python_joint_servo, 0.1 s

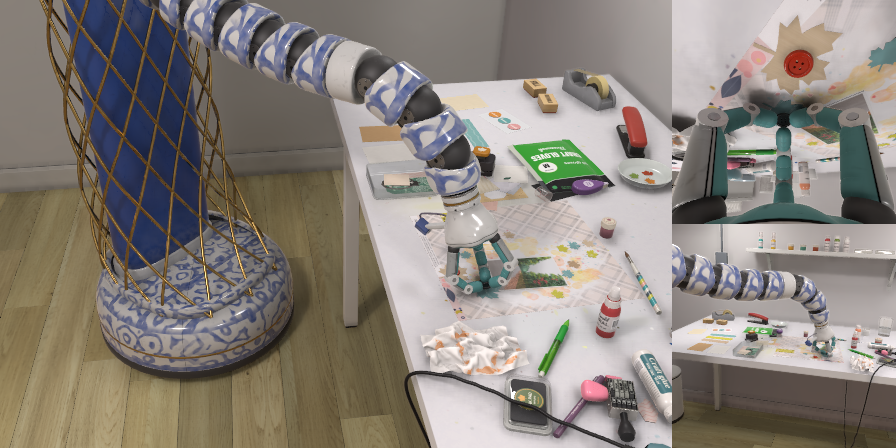R joints 15 23 -8 5 -5 -22 -63, 1024 -226 758, 39 2 -92, 42 89 20, 15, tips 0 -17 132, 14 8 132, -12 6 133. Torso joints 530. Camera 1429 -1158 1547, -51 66 -56, 79 61 0
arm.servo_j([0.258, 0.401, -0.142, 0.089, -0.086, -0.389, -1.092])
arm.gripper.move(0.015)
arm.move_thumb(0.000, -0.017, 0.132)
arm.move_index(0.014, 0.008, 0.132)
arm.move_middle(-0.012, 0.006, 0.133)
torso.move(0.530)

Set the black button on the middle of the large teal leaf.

arm.servo_j([0.259, 0.400, -0.142, 0.090, -0.087, -0.389, -1.093])
arm.gripper.move(0.011)
arm.move_thumb(0.000, -0.016, 0.131)
arm.move_index(0.012, 0.006, 0.131)
arm.move_middle(-0.011, 0.005, 0.132)
